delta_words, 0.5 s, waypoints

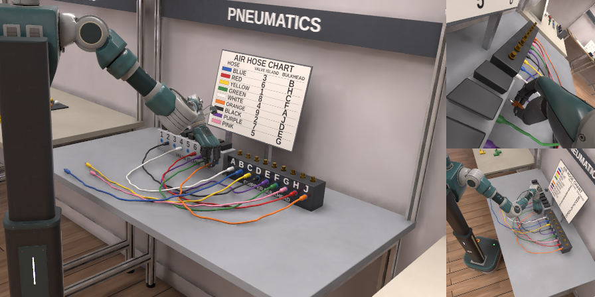R -13 660 1748, -4 100 3, 71 5 -71, 8, tips 15 36 123, 23 60 125, 7 59 125, -10 43 56, -22 42 51. Base. Camera 714, 2 32 95, 100 -6 0

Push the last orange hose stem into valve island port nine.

R right 7 down 1 away 11 ccw 3 close 8t501514495i499494498m499491496r500500499l501499501 B500500500
